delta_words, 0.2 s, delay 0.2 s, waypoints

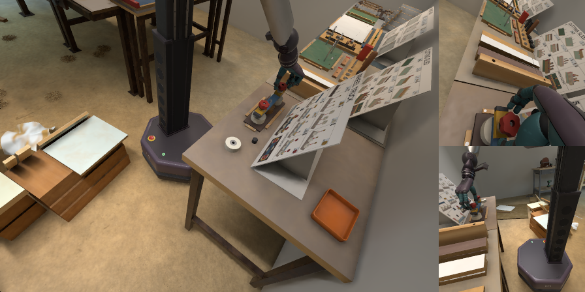R 350 492 736, -2 100 1, 89 1 46, 51, tips 15 14 124, 24 79 125, 6 79 125, -10 40 66, -22 39 59. Base. Camera 1412, 13 78 61, 99 -17 0

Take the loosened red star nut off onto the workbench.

R up 2 near 1 cw 25 open 1t500500500i500500500m500501500r500500500l500500500 B499500500
